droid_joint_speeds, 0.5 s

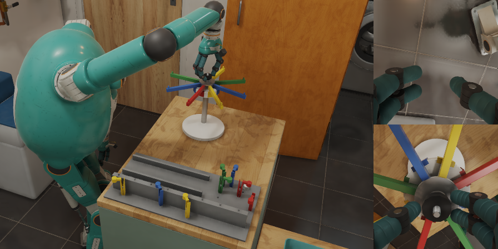R joints 132 57 -99 85 -57 89 26, 491 -144 1148, 0 0 -100, -91 -41 0, 31, tips 0 -25 145, 12 24 147, -12 24 146. L joints 17 39 -89 57 -148 18 -48, 67 331 372, -7 -6 -100, -36 -93 8, 30, tips 0 24 146, 12 -23 147, -12 -23 147. Torso joints 469. Base. Camera 132 -1375 1829, 19 79 -58, 98 -20 5

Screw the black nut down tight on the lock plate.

[-0.16, 0.02, 0.28, 0.01, -0.14, 0.13, -1.92, 0.75, 0.000, 0.000, 0.000, 0.000, 0.000, 0.000, 0.000, 0.000, 0.000, 0.00, 0.01, 0.01, 0.02, -0.01, 0.01, 0.01, 0.76, 0.000, 0.000, 0.000, 0.000, 0.000, 0.000, 0.000, 0.000, 0.000, -0.002, 0.000, 0.000, 0.000]
